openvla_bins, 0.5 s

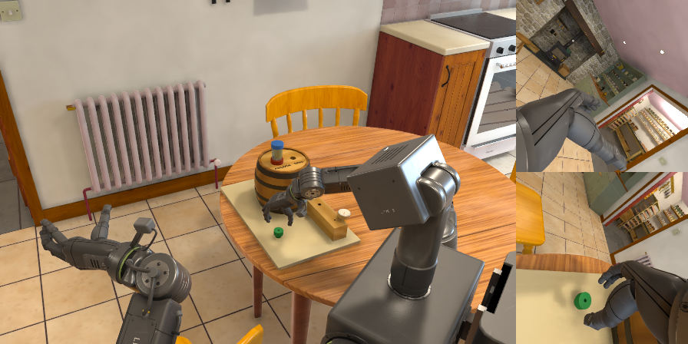R 64 148 1405, 7 73 68, -94 -19 30, 53, tips 13 6 105, 20 72 105, 5 72 105, -8 34 55, -18 32 50. L -302 77 772, -43 -57 70, 90 -25 35, 81, tips 13 10 103, 18 -89 104, 3 -89 105, -11 -90 102, -24 -88 86. Base. Camera 949, 0 -85 -53

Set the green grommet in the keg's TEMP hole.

128 135 133 128 128 128 140 128 131 128 128 123 128 128 124 128 128 128 128 128 128 128 128 128 128 128 128 128 255 128 128 128 128 128 128 128 128 128 128 128 128 128 128 128 128 128 128
